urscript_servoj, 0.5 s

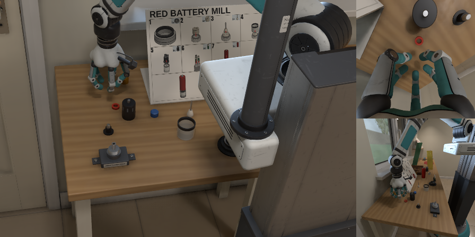R joints -35 66 79 0 35 -37, 554 343 75, 0 -1 -100, 31 95 -1, 38, tips 0 -27 147, 25 -8 147, 16 21 147, -16 21 147, -26 -8 147. Torso joints 866. Base. Camera -730 631 1149, 68 -28 -68, -32 -95 8
servoj([-0.6075, 1.1566, 1.3827, -0.0053, 0.6043, -0.6469])
rq_move(194)
set_thumb([0.000, -0.027, 0.147])
set_index([0.025, -0.008, 0.147])
set_middle([0.016, 0.021, 0.147])
set_ring([-0.016, 0.021, 0.147])
set_little([-0.026, -0.008, 0.147])
set_torso([0.866])
set_base([0.000, 0.000, 0.0000])

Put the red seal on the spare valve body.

servoj([-0.6179, 1.1438, 1.4162, -0.0052, 0.5849, -0.5209])
set_index([0.026, -0.008, 0.146])
set_middle([0.015, 0.021, 0.147])
set_ring([-0.015, 0.021, 0.147])
set_little([-0.025, -0.008, 0.147])
